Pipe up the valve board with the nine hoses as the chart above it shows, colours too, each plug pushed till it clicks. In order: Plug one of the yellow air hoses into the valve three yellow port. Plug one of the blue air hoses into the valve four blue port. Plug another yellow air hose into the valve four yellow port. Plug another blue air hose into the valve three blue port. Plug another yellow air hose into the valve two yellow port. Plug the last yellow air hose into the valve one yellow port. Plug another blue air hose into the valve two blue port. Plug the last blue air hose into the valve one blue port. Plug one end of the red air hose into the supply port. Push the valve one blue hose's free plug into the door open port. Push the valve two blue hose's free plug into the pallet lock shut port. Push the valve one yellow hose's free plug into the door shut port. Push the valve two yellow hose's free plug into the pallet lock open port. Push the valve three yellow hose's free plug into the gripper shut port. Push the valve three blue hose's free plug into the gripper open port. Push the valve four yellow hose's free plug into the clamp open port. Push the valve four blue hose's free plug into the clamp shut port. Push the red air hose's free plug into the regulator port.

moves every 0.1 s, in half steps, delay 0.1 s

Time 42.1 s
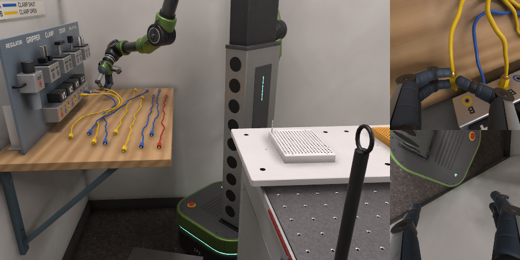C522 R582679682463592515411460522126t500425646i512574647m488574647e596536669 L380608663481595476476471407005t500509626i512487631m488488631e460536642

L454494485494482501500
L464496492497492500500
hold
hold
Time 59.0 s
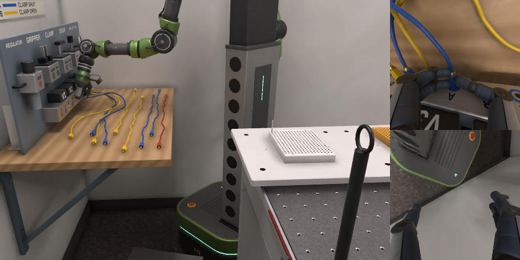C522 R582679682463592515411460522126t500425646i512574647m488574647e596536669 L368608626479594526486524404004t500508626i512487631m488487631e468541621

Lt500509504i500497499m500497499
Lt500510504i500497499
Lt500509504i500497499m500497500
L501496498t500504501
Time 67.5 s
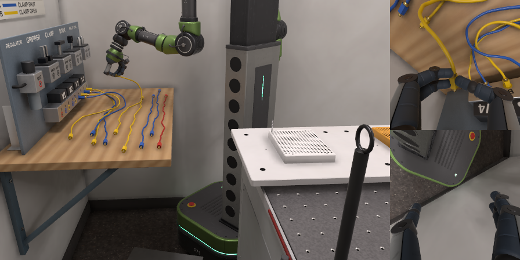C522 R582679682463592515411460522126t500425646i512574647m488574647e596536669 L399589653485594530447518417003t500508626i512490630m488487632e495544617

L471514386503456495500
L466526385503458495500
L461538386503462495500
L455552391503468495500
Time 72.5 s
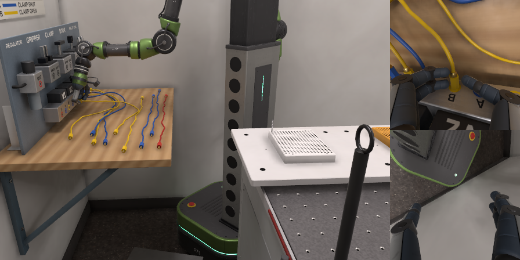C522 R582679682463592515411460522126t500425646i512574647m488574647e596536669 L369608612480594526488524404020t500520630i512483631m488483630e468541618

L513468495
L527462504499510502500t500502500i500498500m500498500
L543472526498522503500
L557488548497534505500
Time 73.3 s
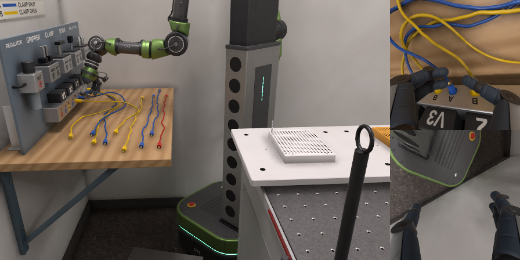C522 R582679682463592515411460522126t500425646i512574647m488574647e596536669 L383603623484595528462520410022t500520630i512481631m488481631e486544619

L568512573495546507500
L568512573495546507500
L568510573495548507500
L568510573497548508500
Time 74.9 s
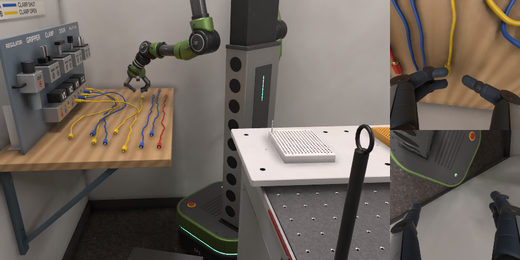C522 R582679682463592515411460522126t500425646i512574647m488574647e596536669 L428611670498597526401501490022t500520630i512481631m488481631e510540601

hold
hold
hold
hold
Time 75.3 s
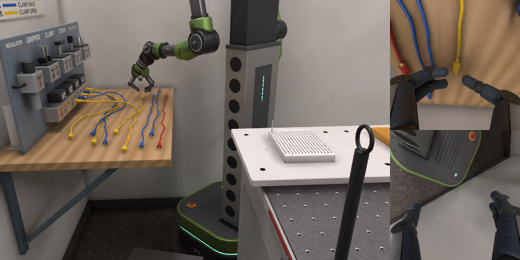C522 R582679682463592515411460522126t500425646i512574647m488574647e596536669 L431612672499597525400500496022t500520630i512481631m488481631e510540600

hold
hold
L499502502
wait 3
L497522500
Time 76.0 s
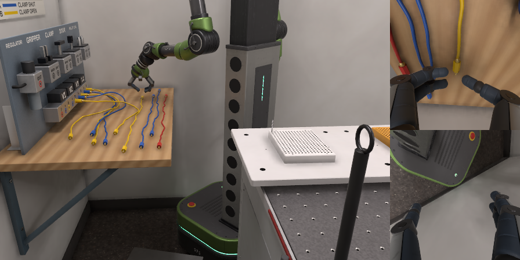C522 R582679682463592515411460522126t500425646i512574647m488574647e596536669 L431612672499597525400500495022t500520630i512481631m488481631e510540601

L496542499
L496548499
L497542500
L499532502
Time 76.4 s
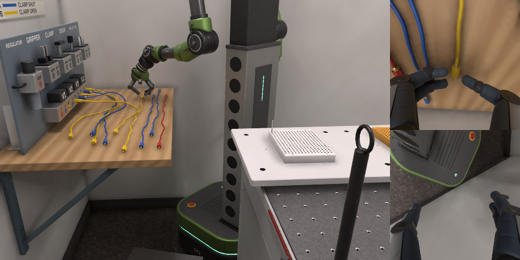C522 R582679682463592515411460522126t500425646i512574647m488574647e596536669 L430618672499597525400500495022t500520630i512481631m488481631e508541602

L500528500
L500518500
hold
hold
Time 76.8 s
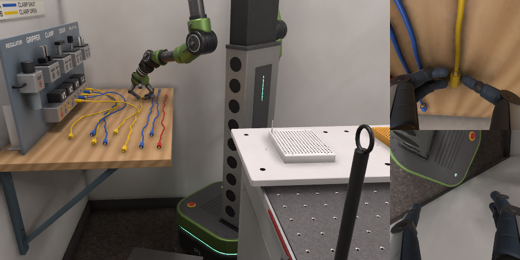C522 R582679682463592515411460522126t500425646i512574647m488574647e596536669 L430622672499597525400500495022t500520630i512481630m488481631e508541603

Lt500496500i500504501m500504500
Lt500495500m500505500
Lt500495500i500504501m500505500
Lt500495500i500504501m500505500
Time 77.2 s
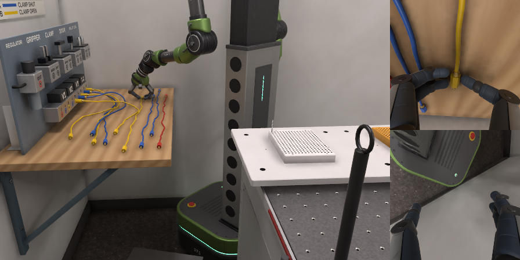C522 R582679682463592515411460522126t500425646i512574647m488574647e596536669 L430622672499597525400500495015t500517630i512484630m488484631e508541603

Lt500495500i500504501m500505500
Lt500500499i500500501m500505500
Lt500492495i500505498m500506497
Lt500485489i500511494m500511493
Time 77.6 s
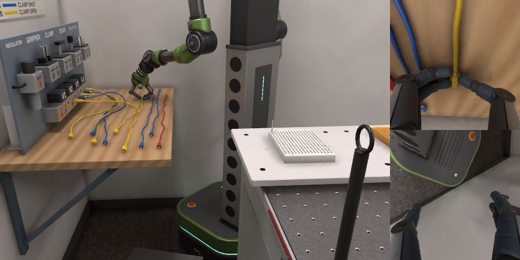C522 R582679682463592515411460522126t500425646i512574647m488574647e596536669 L430622672499597525400500495010t500514630i512486630m488488631e508541603

Lt500480484i500515491m500514489
L500494500t500483487i500514492m500514490
L500486500t500483488i500516491m500516489
L500472500t500485491i500515492m500515491
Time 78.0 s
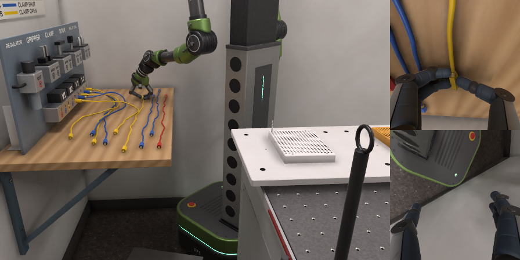C522 R582679682463592515411460522126t500425646i512574647m488574647e596536669 L430622672499597525400500495005t500509625i512487630m488488631e508541603

L500460500t500488494i500512494m500513493
L500452500t500489495i500511494m500512493
L500454500i500512493
L500468500t500489493m500513492
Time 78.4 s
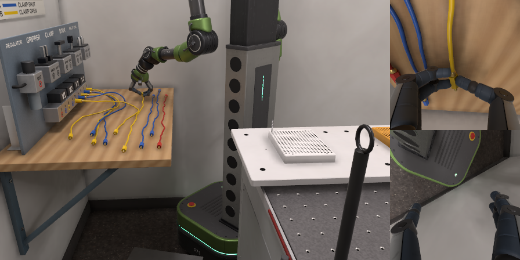C522 R582679682463592515411460522126t500425646i512574647m488574647e596536669 L430615672499597525400500495005t500509626i512487631m488488632e509541601

hold
hold
hold
hold
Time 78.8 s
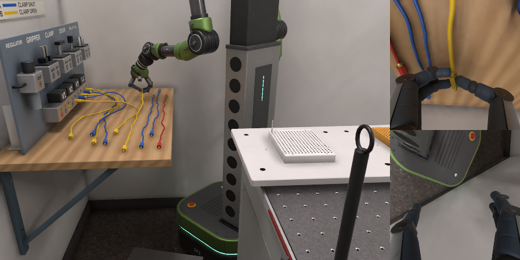C522 R582679682463592515411460522126t500425646i512574647m488574647e596536669 L430612672499597525400500495005t500509626i512487631m488488632e509541601

L493478483501488498500
L486456465501476498500
L476430444501464498500
L472418433501458498500
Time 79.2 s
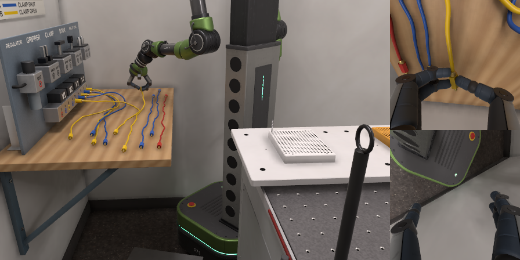C522 R582679682463592515411460522126t500425646i512574647m488574647e596536669 L428606668497597526401501485005t500509626i512487631m488488632e512540601

L467414425502454497500t500488492i500513492
L465418421501452496500t500486490i500515491m500515490
L463430417501450496500t500484489i500516490m500517489
L460444415500450497500t500484488
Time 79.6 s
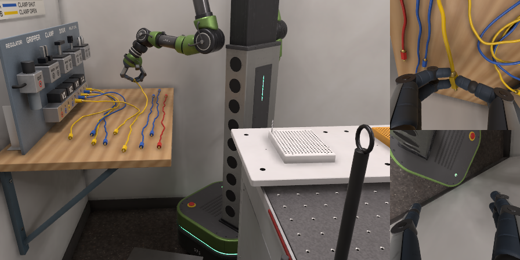C522 R582679682463592515411460522126t500425646i512574647m488574647e596536669 L422593655492596526409503458004t500509626i512487631m488488632e516539603

L456460410500450497500
L453472408500452497500i500517490
L449486402501452496500
L449496400501452496500
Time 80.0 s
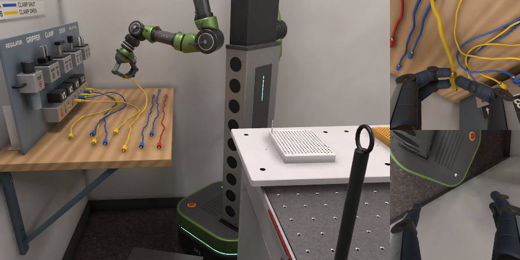C522 R582679682463592515411460522126t500425646i512574647m488574647e596536669 L414587639487596524425506434004t500509626i512487631m488488632e516540610

L447504398501452496500
L446506397500450497500
L444508396500450497500
L445512394498452496500
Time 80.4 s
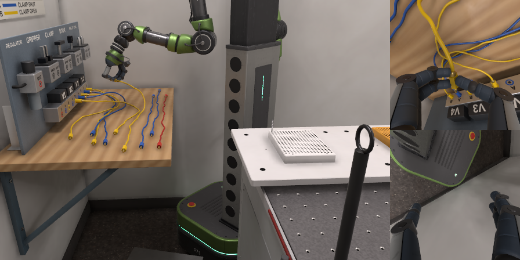C522 R582679682463592515411460522126t500425646i512574647m488574647e596536669 L404588622483596520447508416004t500509626i512487631m488488632e508542617

L442522392500454497500
L440536391500456497500
L438554394500460497500
L436568400500468497500
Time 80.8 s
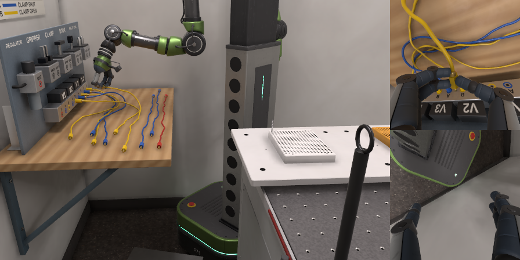C522 R582679682463592515411460522126t500425646i512574647m488574647e596536669 L394593604480597516470510405004t500509626i512487631m488488632e496544619

L437580409500474497500
L439582417498480499500
L438562439498486499500
L441536463
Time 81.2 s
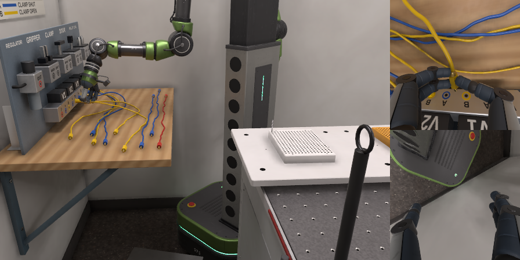C522 R582679682463592515411460522126t500425646i512574647m488574647e596536669 L383606590480597514483510402004t500509626i512487631m488488632e482544617

L457512484
L478504497
Lt500485489i500516490m500516489
Lt500488493i500513493m500514492
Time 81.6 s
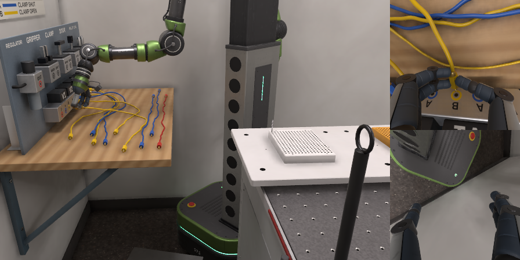C522 R582679682463592515411460522126t500425646i512574647m488574647e596536669 L377608588480597513484510402004t500509626i512487631m488488632e475543615

L502498501t500489494i500512493m500513492
hold
hold
L491498499
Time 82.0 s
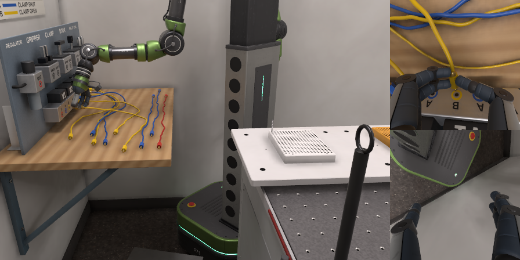C522 R582679682463592515411460522126t500425646i512574647m488574647e596536669 L377608588479597513484510402005t500509626i512487631m488488632e475543615

L483498500
L477496498
L478496499
L481498499
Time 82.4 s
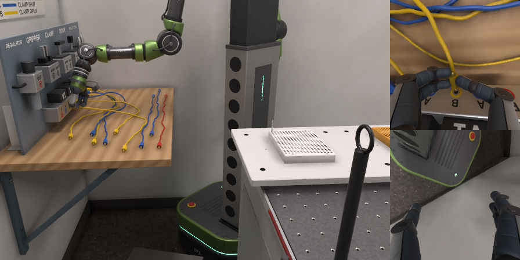C522 R582679682463592515411460522126t500425646i512574647m488574647e596536669 L374608588479597513484510402005t500509626i512487631m488488632e472542615

L483500500
L483498500
L481498499t500487492i500514492m500515491
L478498499t500485490i500516491m500516490
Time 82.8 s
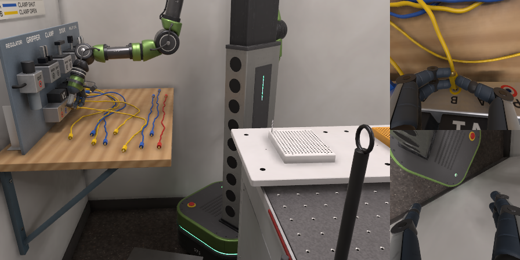C522 R582679682463592515411460522126t500425646i512574647m488574647e596536669 L372608588480597513484510402004t500509626i512487631m488488632e470541614

L478498499t500484488i500517489m500518488
L477498498t500484488
L474496499
L473496500
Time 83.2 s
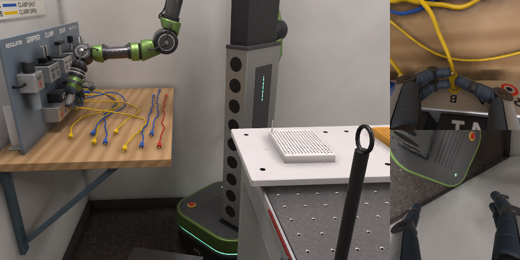C522 R583679682462591515411460522126t500425646i512574647m488574647e596536669 L371608587480597513484510402004t500508626i512486631m488487632e468541614

L470496501
hold
L480498500
L487498501
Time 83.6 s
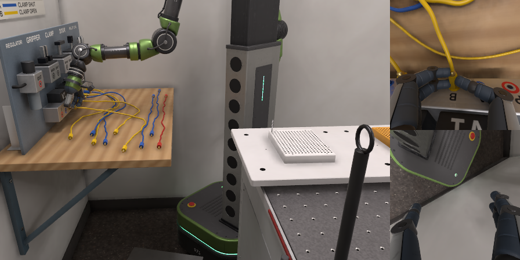C522 R583679682462591515411460522126t500425646i512574647m488574647e596536669 L370608587480597513484510402004t500508626i512487631m488487632e467541614

L494498501
L502498501
L506498502500500500500
L508498503
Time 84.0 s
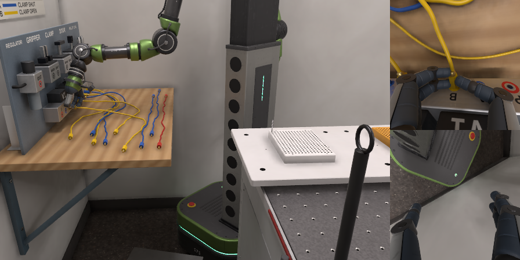C522 R582679682463592515411460522126t500425646i512574647m488574647e596536669 L370608587479597513484510402004t500508626i512487631m488487632e468541614

hold
Lt500486490i500516490m500517489
Lt500484488i500517489m500518488
hold
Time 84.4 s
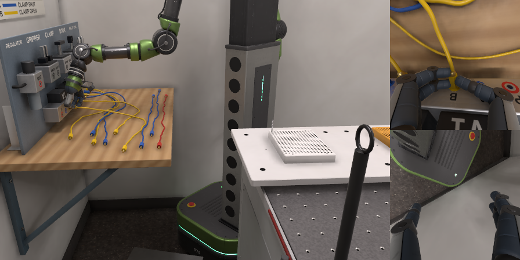C522 R582679682463592515411460522126t500425646i512574647m488574647e596536669 L370608588479597513484510402004t500509626i512487631m488487632e469541614

hold
L503498502t500487491i500515491m500516490
L502498501t500488493i500513492m500514491
Lt500493496i500509494m500510494
Lt500502501i500502497m500502497
Lt500508503i500497499m500497499
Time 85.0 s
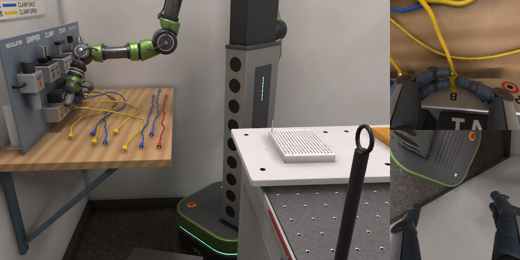C522 R582679682463592515411460522126t500425646i512574647m488574647e596536669 L370608588480597513484510402005t500509626i512486631m488487632e468541614

Lt500509503i500497499m500496499
L500500500t500509504i500497500m500496500
L500496500t500505502
L507480500t500501500i500499500m500499500
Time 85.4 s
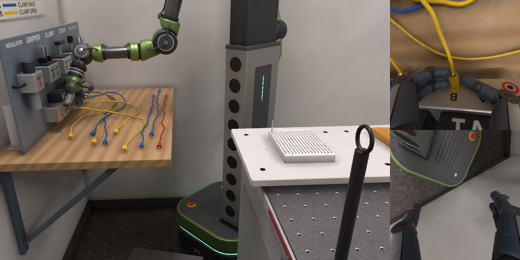C522 R582679682463592515411460522126t500425646i512574647m488574647e596536669 L370608588480597513484510402018t500519630i512483630m488483631e468541614

L518462503500502500500i500499500m500499500
L537464527500510500500
L554476556499522502500
L568494583499530502500
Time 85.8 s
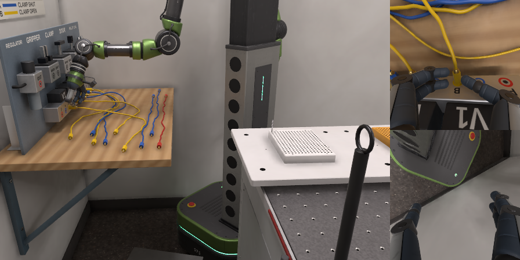C522 R582679682463592515411460522126t500425646i512574647m488574647e596536669 L375603591480597514479510403019t500519629i512482631m488482631e475543616

L576502596500536503500
L579508603500538503500
L579510606500538503500
L579512606500538503500
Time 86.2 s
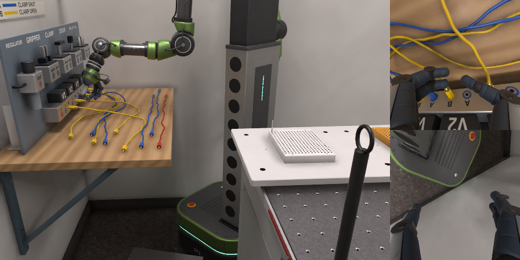C522 R582679682463592515411460522126t500425646i512574647m488574647e596536669 L388604608482597517459508409019t500519629i512482631m488482631e491544619

L581512604500540503500
L581512604500540503500
L581512604500540503500
L579512606500538503500
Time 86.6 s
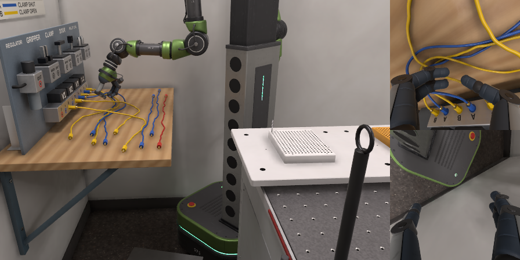C522 R582679682463592515411460522126t500425646i512574647m488574647e596536669 L402606625485597520439507421019t500519629i512482631m488482631e506543616

L579512606500538503500
L578512605502540501500
L578512605503540502500
L576512601502542501500
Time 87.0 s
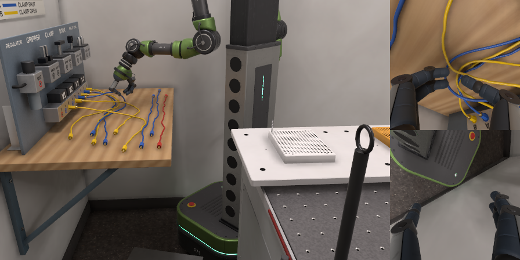C522 R582679682463592515411460522126t500425646i512574647m488574647e596536669 L416608643488597523423506437019t500519629i512482631m488482631e515540609

L572510595500544503500
L563508587500546503500
L557508578500546503500
L549508569503546502500
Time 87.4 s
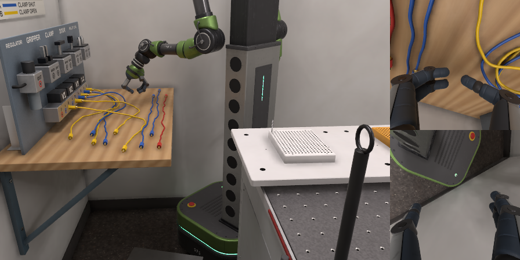C522 R582679682463592515411460522126t500425646i512574647m488574647e596536669 L428609658493597525409503459019t500519629i512482631m488482631e515539600

L545508564502546501500
L541508559502546501500
L539506555500546503500
L537506551500546503500
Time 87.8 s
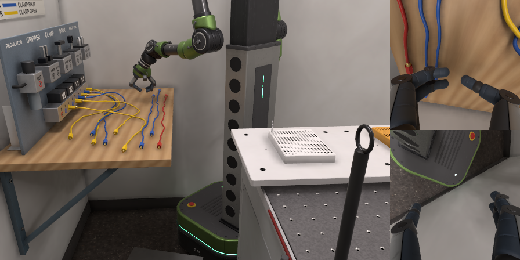C522 R582679682463592515411460522126t500425646i512574647m488574647e596536669 L435610668498597526401502485019t500519629i512482631m488482631e513539596

L537504551500546503500
L537506551500546503500
L534504549500544503500
L528504540502536501500
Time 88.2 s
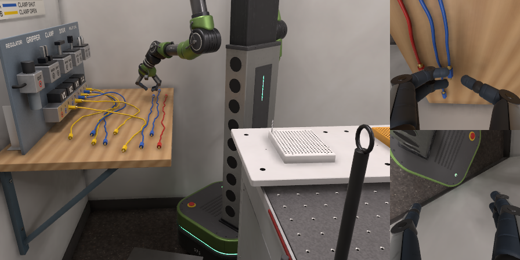C522 R582679682463592515411460522126t500425646i512574647m488574647e596536669 L442611676503597525401500511019t500519629i512482631m488482631e510539594

L519502528502526501500
L511502515
L504500508500506500500
hold
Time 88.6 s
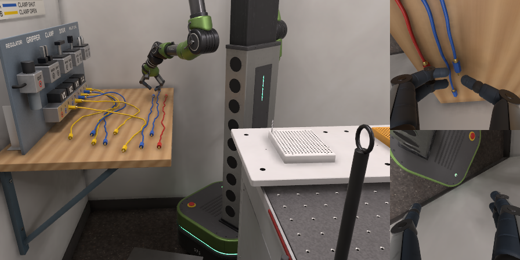C522 R582679682463592515411460522126t500425646i512574647m488574647e596536669 L445612680505597525403500523019t500519629i512482631m488482631e509539594

hold
L500500500
hold
L500512500
L496532502497500500500
L494544501494500501500
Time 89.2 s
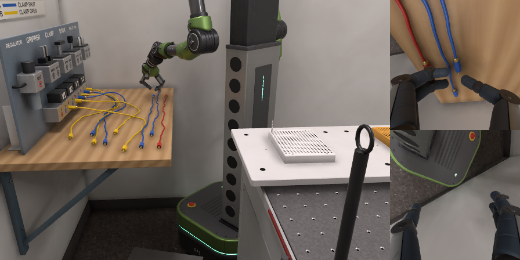C522 R582679682463592515411460522126t500425646i512574647m488574647e596536669 L445613680506597525403500523019t500519629i512482631m488482631e508539595

L494542501
L497534500
L499530502
L500522500
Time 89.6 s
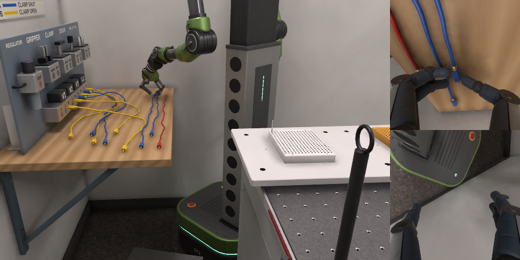C522 R582679682463592515411460522126t500425646i512574647m488574647e596536669 L444620680505597523403500523019t500519629i512482631m488482631e507540597

L500514500
hold
hold
Lt500495500i500505500m500505500
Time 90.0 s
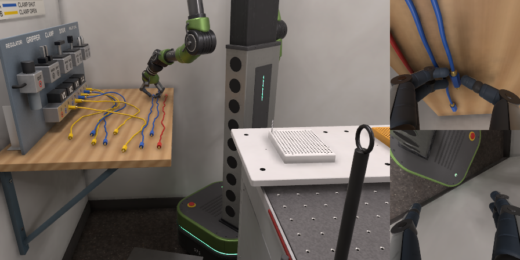C522 R582679682463592515411460522126t500425646i512574647m488574647e596536669 L444622680505597523403500523019t500519629i512482630m488482631e506540598

hold
Lt500495500m500505500
Lt500495500i500505500m500505500
Lt500495500i500505500m500505500
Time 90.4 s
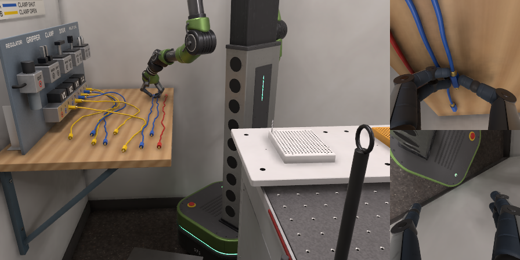C522 R582679682463592515411460522126t500425646i512574647m488574647e596536669 L444622680505597523403500523009t500513629i512485631m488487631e506540598

Lt500501500i500505500m500501500
Lt500496497i500504498m500504497
Lt500487491i500510494m500511493
Lt500480486i500515491m500516490
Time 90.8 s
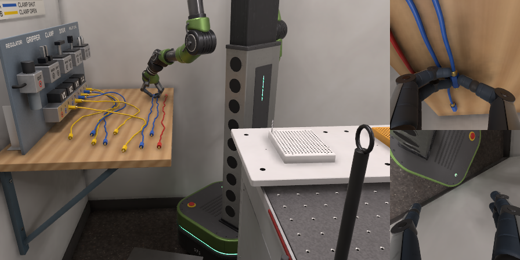C522 R582679682463592515411460522126t500425646i512574647m488574647e596536669 L444622680505597523403500523006t500511628i512487631m488488631e506540598

Lt500480485i500517490m500518489
L499498502m500519488
L500492500t500483487
L500480500
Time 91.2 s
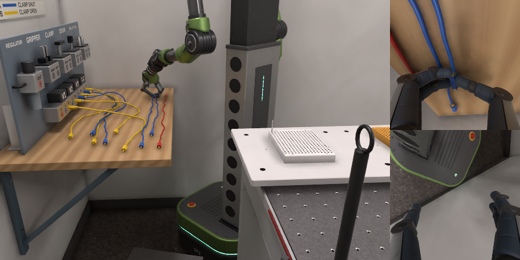C522 R582679682463592515411460522126t500425646i512574647m488574647e596536669 L444621680505597523403500523003t500509627i512489630m488488632e506540597

L500464500t500484488i500514491m500518488
L500454500t500487492i500511494m500515491
L499452502t500488492
L500462500
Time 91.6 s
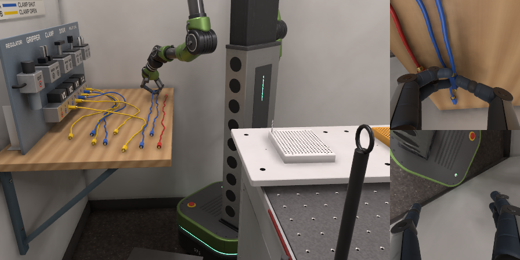C522 R582679682463592515411460522126t500425646i512574647m488574647e596536669 L444615680505597523403500523003t500509627i512489630m488488632e507540596

L500476500
L500490500
hold
hold
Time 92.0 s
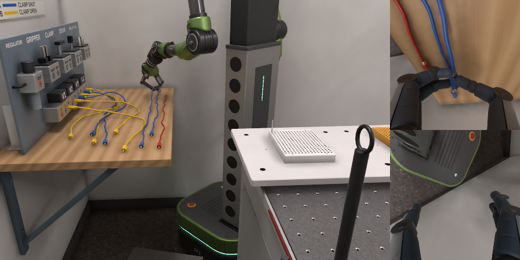C522 R582679682463592515411460522126t500425646i512574647m488574647e596536669 L444612680505597523403500523003t500509627i512489630m488488632e508540595

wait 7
L492488487501488498500
L483474473502478497500
L474458457502466497500
L470448449502460494500
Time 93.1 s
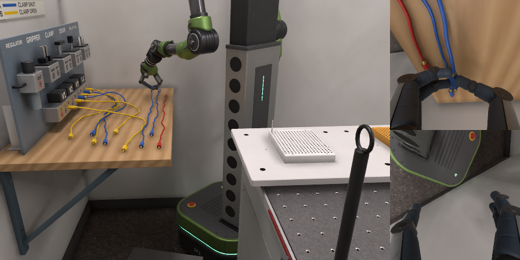C522 R582679682463592515411460522126t500425646i512574647m488574647e596536669 L442608677504597524401501513003t500509627i512489630m488488632e510539595

L467444442502456494500
L464446440502454494500t500486490i500512493m500516490
L463450439502454494500t500484489i500514492m500518489
L461454438502454494500t500483487i500515491m500519488
